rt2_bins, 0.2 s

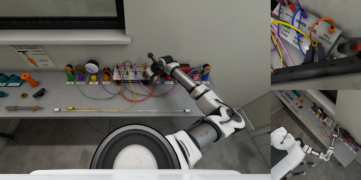R 795 -71 862, 41 40 -82, 71 -70 1, 13. Base. Head 0 55. Camera 241 0 1445, 58 0 -82, 0 -100 0

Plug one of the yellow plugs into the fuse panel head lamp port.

0 129 129 122 128 128 128 255 128 128 128 128 128
